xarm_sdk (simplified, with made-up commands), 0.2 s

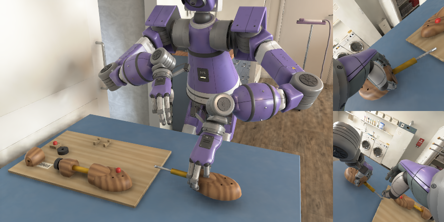R 493 56 187, 25 26 -94, 92 25 31, 34, tips 15 22 125, 23 71 125, 6 72 125, -10 40 66. L 555 190 52, -1 -1 -100, -100 0 1, 54, tips 16 -11 124, 23 -79 125, 6 -82 126, -10 -43 55. Base. Camera 1166 415 559, -80 -43 -41, -47 88 -1
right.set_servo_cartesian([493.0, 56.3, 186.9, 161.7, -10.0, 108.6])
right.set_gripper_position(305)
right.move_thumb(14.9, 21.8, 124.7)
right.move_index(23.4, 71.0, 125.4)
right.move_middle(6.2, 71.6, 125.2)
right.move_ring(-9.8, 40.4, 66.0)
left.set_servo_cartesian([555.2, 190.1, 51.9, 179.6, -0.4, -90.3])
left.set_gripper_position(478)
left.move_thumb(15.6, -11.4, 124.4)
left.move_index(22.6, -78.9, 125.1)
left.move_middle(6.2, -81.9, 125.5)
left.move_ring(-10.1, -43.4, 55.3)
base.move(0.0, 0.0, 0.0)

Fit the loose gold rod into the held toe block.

right.set_servo_cartesian([490.4, 59.2, 190.0, 162.4, -18.9, 108.2])
right.set_gripper_position(302)
right.move_thumb(15.2, 22.1, 125.0)
right.move_index(23.4, 71.1, 125.4)
right.move_middle(6.1, 71.1, 124.9)
right.move_ring(-9.8, 40.3, 65.4)
left.set_servo_cartesian([555.8, 195.6, 39.2, 179.8, 1.0, -90.6])
left.set_gripper_position(346)
left.move_thumb(21.7, -67.6, 101.3)
left.move_index(20.9, -49.0, 117.2)
left.move_middle(4.7, -52.3, 115.0)
left.move_ring(-10.0, -43.4, 55.2)
